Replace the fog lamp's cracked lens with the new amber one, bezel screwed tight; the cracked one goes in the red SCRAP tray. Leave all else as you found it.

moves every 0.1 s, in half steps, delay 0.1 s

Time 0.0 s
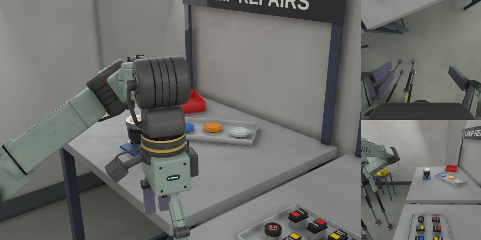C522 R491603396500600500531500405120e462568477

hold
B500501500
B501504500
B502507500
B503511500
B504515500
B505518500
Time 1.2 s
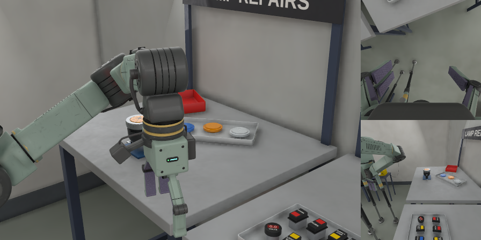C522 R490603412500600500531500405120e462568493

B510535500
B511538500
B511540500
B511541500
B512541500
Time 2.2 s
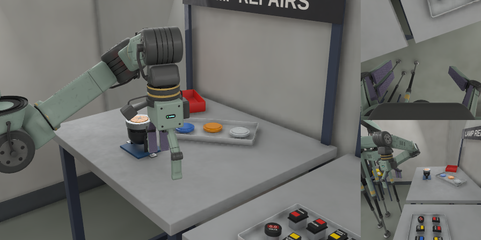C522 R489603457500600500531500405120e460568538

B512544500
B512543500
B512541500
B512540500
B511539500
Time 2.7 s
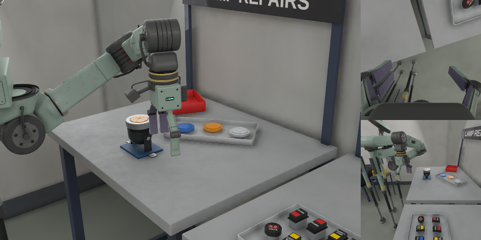C522 R488603482500600500531500405120e459568563

B510537500
B510534500
B509531500
B508529500
B507527500
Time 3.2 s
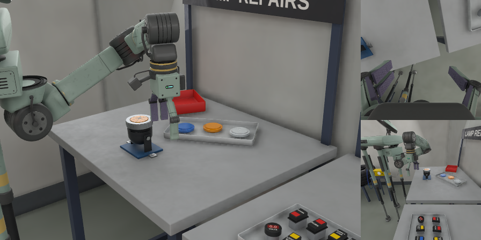C522 R488603502500600500531500405120e459568583

B507524500
B506521500
B505517500
B504513500
B503509500
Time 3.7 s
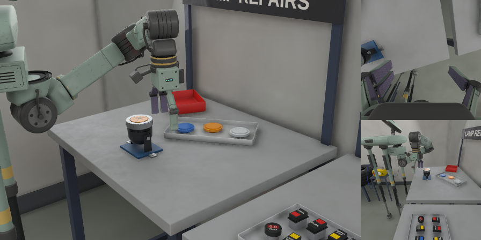C522 R487603515500600500531500405120e458568597

B502506500
hold
hold
hold
hold
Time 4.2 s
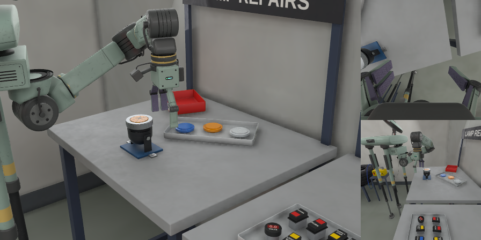C522 R487603518500600500531500405120e458568599

hold
R491504523500516500500
R480510548500532500500
R471516572500538500500
R466520586500538500500e462536576
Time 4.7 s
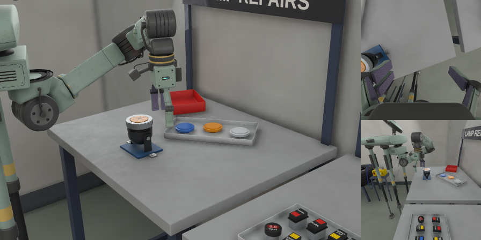C522 R485604523500600500519500402120e457571604

R465520590500538500500e441518583
R464520592500540502500e432516581
R462520593502538502500e425512575
R463520590502536502500e414506571
R464520592500538502500e406508566
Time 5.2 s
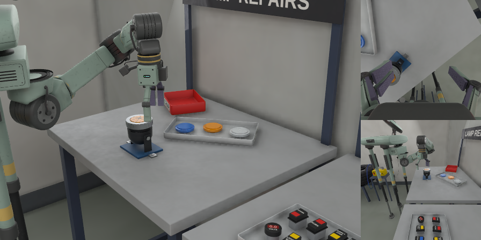C522 R475609547501600500483500402120e441578626

R463520590500538502500e398502558
R463526590502538500500e389500552
R466532586502538500500e397508542
R474546565500538502500e423522532
R485556540500538502500e447520520
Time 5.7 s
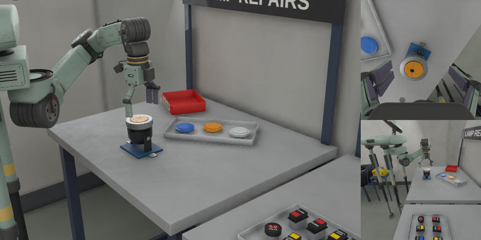C522 R465616572501600500449500414120e412580642

R492550520502538502500e469506509
R497532505502536500500e491508504
R500516500500522500500
R502506500500506500500
hold
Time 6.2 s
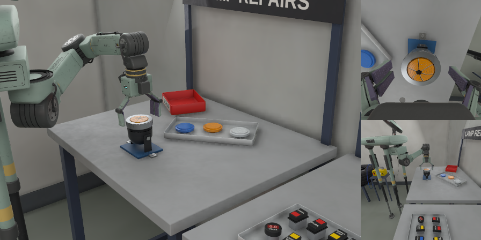C522 R463627578500600500424500435120e405584645

hold
R500498500500546500472e500494498
R498498500500592500500e500504502
R498498500500608500500e500504502
R500500500500610500500e496492499
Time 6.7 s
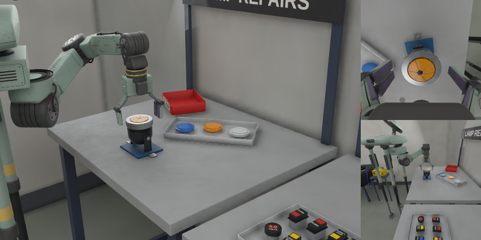C522 R463627578500600500407500464117e405584645

R500500500500610500500e500500500
R500498500500610500500e500504502
R500498500500608500500e498502502
R500500500500612500500e498498500
R500500500500610500500e498498500
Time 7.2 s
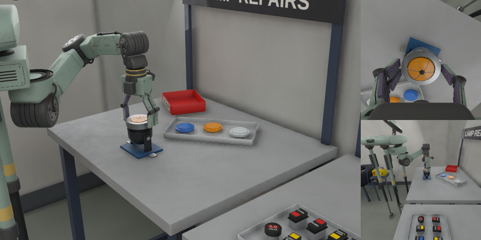C522 R463627578500600500421500562092e405584645

R500500500500608500500e498498500
R498498500500612500500e497502503
R498498500500608500500e498500500
R500500500500610500500e509520504
R500500502500604500500
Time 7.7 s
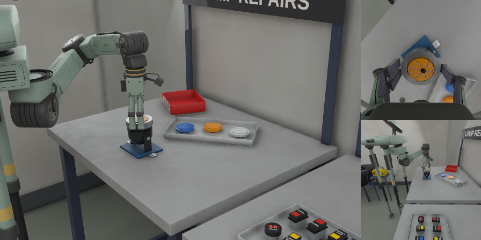C522 R462627578500600500514500599092e405584645

R500500502500582500500e524544505
R500500500500558500500
R500500498500528500500
R500500500500508500500
hold
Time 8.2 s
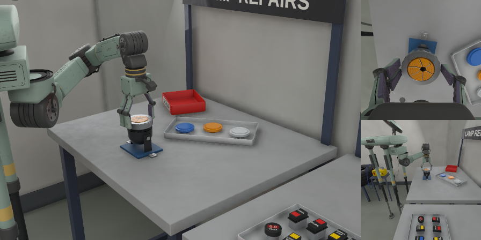C522 R462626578500600500572500569092e410593646

hold
R505494495500502500500
R508490492500504500500
hold
R502498498
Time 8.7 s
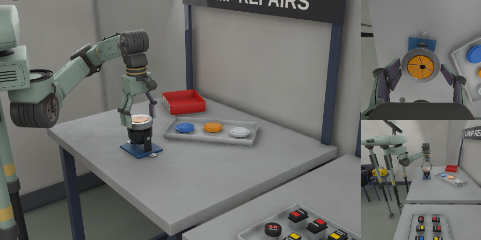C522 R463625577500600500573500568092e412593645

hold
hold
R500500500500500500477
hold
hold
hold
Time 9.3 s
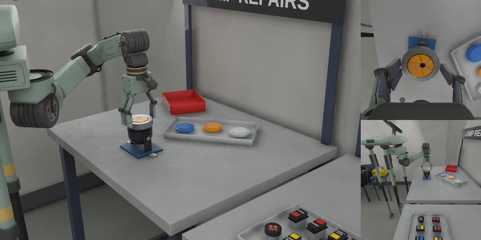C522 R464625577500600500574500568087e412592645

hold
hold
hold
hold
R500500500500496500500
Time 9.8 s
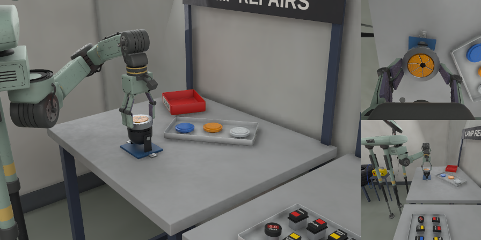C522 R463625577500600500574500568083e412592645

R500500500500474500500e486480501
R500500500500446500500
R500500500500418500500e474456496
R500500500500400500500e471444490
R498500498500392500500e466438487
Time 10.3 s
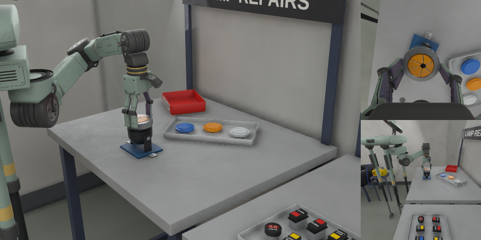C522 R464625577500600500544500590083e408586645

R497500497500392500500e467436483
R497500495500392500500e480456486
R498500492500390500500e494480493
R498500490500392500500e503496497
R499500488500390500500e510502498
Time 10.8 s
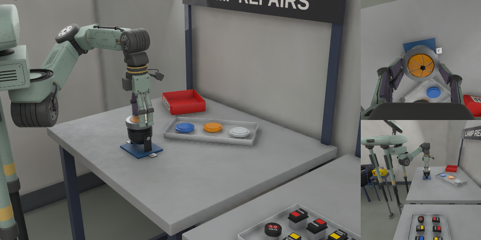C522 R464625578500600500447500585083e401574643

R499500488500392500500e505494497
R501500485498392500500e507490494
R503500485498392500500e512500497
R505500485496392501500e514506499
R507500484496394499500e507496496
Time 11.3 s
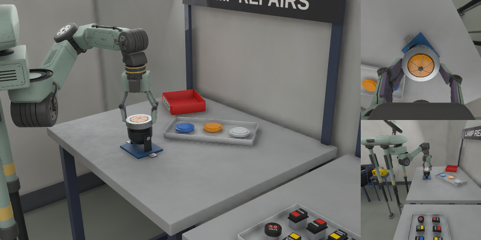C522 R463625579500600502400500497083e400574642

R509500484496392499500e508498498
R511500485496390499500e510504500
R513500485495392497500e510504500
R515500486497394497500e509504502
R516500488497392495500e511510502
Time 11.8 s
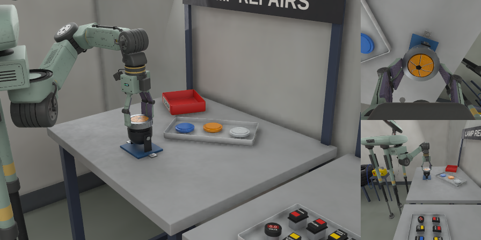C522 R462625578498600502450500413083e401573642

R516500490499392494500e502500500
R517500492499390494500e502496498
R517500494501390494500e506504501
R515500494501392496500e509508502
R516500496501392496500e501494496
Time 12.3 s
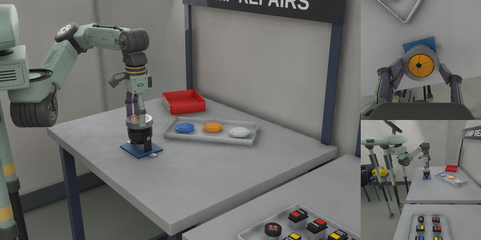C522 R462625577498600500548501412083e401574642

R514500499503392495500e503492495
R514500499503390497500e508500500
R513500501502390498500e501490496
R511500502502392498500e489472488
R509500502502396500500e492480494
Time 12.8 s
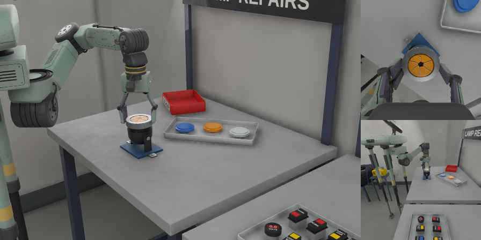C522 R463625577499600500600501495083e401573642

R506500501502422500500e495486497
R504500501500450498500
R504500501500476498500
hold
hold
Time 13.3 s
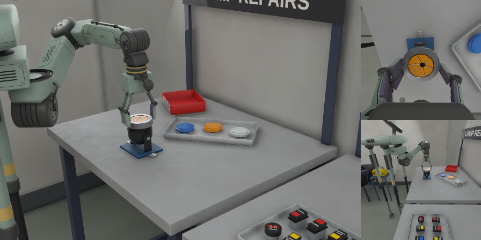C522 R463625577500600500584501555083e399568640

R502500502502500500510
hold
R502500500
hold
R500500500500504498500
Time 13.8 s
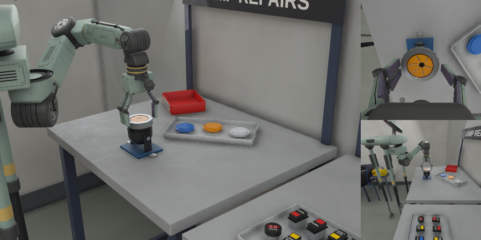C522 R464625577500600500583500555093e399568640

R500500500500528498500
R500500500500556500500
R500500500500580502500
R500502500500598500500e528554516
R500502500500606500500
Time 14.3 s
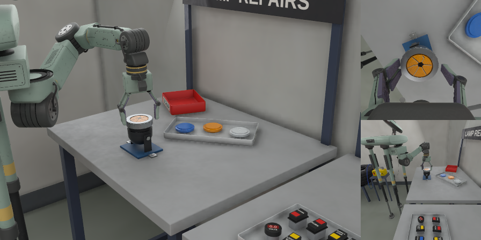C522 R464624577500600500598500520093e403575642

R500500500500606500500e520538508
R500500500500608500500e509514502
R500500500500610500500e502500500
R500502500500610500500e500500500
R500502500500608500500e498500500
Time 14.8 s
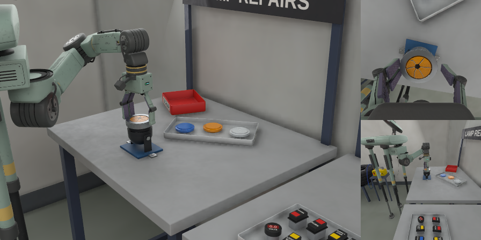C522 R463625577500600500569500427093e406583645

R500500500500606500500e500500500
R500500500502606500500e500498500
R500500500502606500500e500498500
R498500500500608500500e496498501
R498500500500608500500e498500500
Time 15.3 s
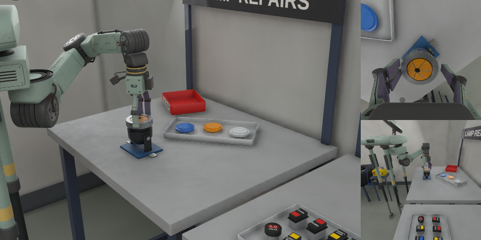C522 R463625577500600500474500404093e407583644

R500502500500608500500e500500500
R500502500500608500500e500500500
R500500500500608500500e500500500
R500500500500608500500e500500500
R500500500500608500500e498498500
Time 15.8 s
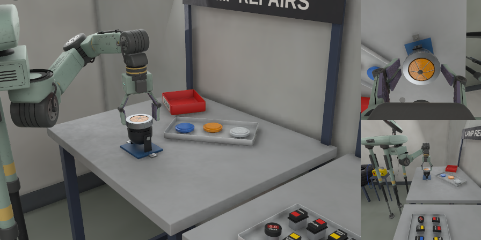C522 R463625577500600500404500472093e406583645

R500502500500606500500e498498500
R498502500500608500500e498500500
R500500500500608500500e498498500
R500500502500610500500e498500500
R500500502500610500500e500500500
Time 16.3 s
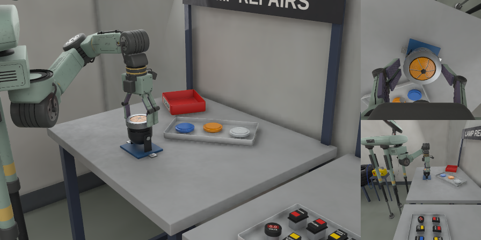C522 R463625577500600500426500568093e406583644

R500500500500608500500e500502502
R500500500500608498500e498500500
R500502500500608498500e502510502
R498502500500608500500e517534504
R500500500500604500500e528550506
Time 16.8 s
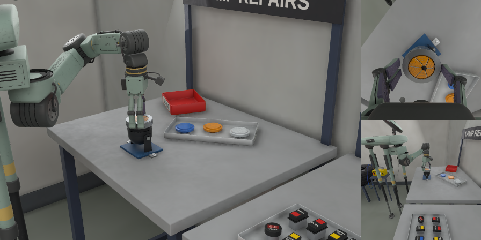C522 R463625577500600500520500598093e406584645

R500500500500578500500
R500502500500548500500
R500502500500524500500
R500500500
hold
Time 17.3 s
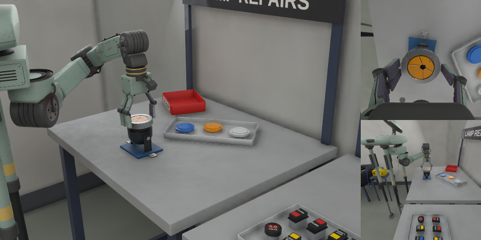C522 R463626577500600499574500568093e412594646

hold
R500500500500500500477
hold
hold
hold
hold
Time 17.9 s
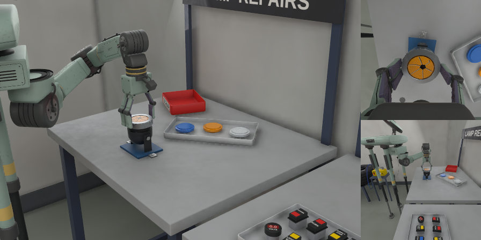C522 R463626577500600500574500567084e412594646

hold
hold
hold
R500500500500494500500
R500500500500472500500e487478499
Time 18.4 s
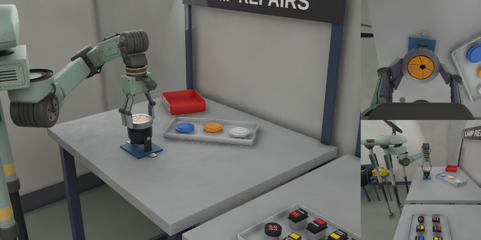C522 R463626577500600500574500567083e412594646

R500500500500446500500
R500500500500420500500e476456495
R500500498500400500500e473442490
R500500498500392502500e471438488
R499500496500392500500e468436485
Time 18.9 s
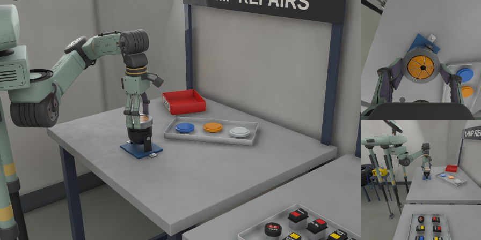C522 R463625578500600500525500597083e406584645

R499500496500392500500
R499500496500394500500e488474492
R499500494500392500500e504500499
R501500494500394500500e502494498
R500500492500394500500e501490496
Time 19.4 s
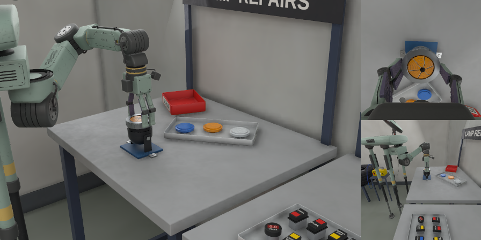C522 R463625578500600500430500571083e401575643

R500500492500392500500e506504501
R502500491498394500500e511510502
R502500491498390500500e508504500
R504500491498390500500e506500501
R504500491498392498500e504500499
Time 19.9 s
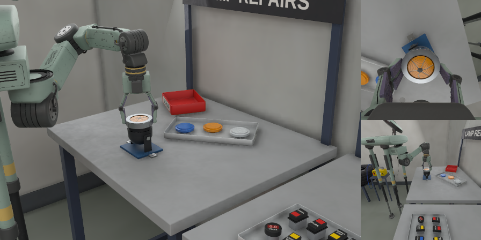C522 R462625578500600501403500477083e400574642

R506500492498394498500e504500499
R506500492498392498500e504502499
R506500492500390498500e509508502
R509500494500392498500e504498499
R509500494500392498500e502494498
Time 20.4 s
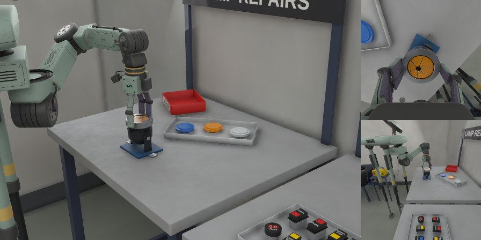C522 R462625578499600500469500405083e401574642

R509500496500392498500e504504501
R507500496500394498500e509508502
R508500498502392498500e502494498
R508500498502392498500e502494498
R508500498502392498500e506504501
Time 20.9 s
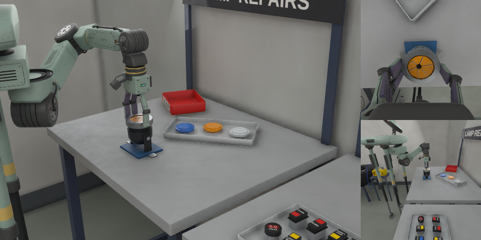C522 R462625577499600500565500424083e400574642

R506500501502392500500e504502501
R506498501502392500500e504498499
R504498499502394500500
R502496500500398498500
R502496502500420498500e480468486
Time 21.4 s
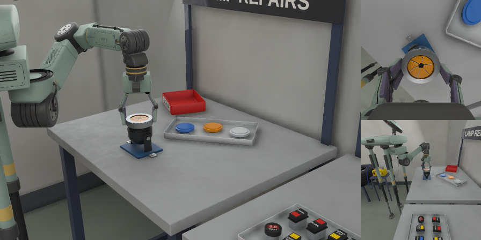C522 R463625577499600500599501516083e400571641

R500496500500450500500e498500500
R500498500500476500500
hold
hold
R500478500500506500500
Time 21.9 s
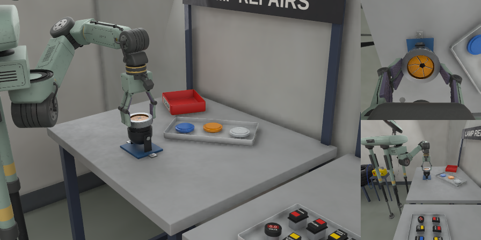C522 R463624577500600500583500555083e398568640

R507460496500512500500
R531460485500514500500
R559474470500512500500
R579490459500512500500
R588500453500512500500e606510472
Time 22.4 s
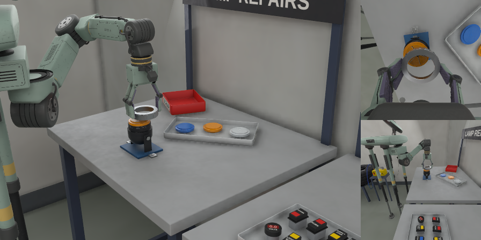C522 R470617574500600500588500548083e406566637

R588510453500512498500e611532473
R586526456500514498500e598532470
R568554464500514498500
R550578474502512498500
R531594485500512498500
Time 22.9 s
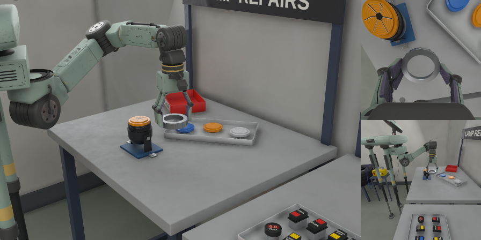C522 R492623562499600500593501537083e432571629

R517598492500512498500
R507584496500512498500e512538508
R502560498500512498500e507526505
R500538498500510500500e503518505
R500524500
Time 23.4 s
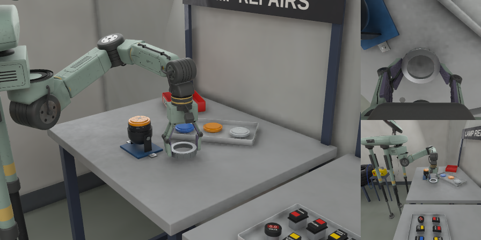C522 R497645560500600500597500526083e439582629

R500510500
hold
hold
R500504502500500500510
hold
